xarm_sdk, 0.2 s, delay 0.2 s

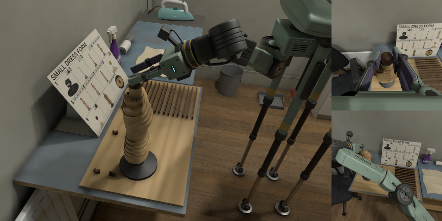R 746 506 390, 83 -13 -54, -16 -99 0, 29. Base. Camera 643 1059 756, 3 -76 -65, -100 -8 4
arm.set_servo_cartesian([745.8, 506.4, 389.7, -179.7, -57.2, -9.5])
arm.set_gripper_position(202)
base.move(0.0, 0.0, 0.0)

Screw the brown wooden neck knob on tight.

arm.set_servo_cartesian([747.3, 506.0, 387.8, -180.2, -56.3, -9.2])
arm.set_gripper_position(310)
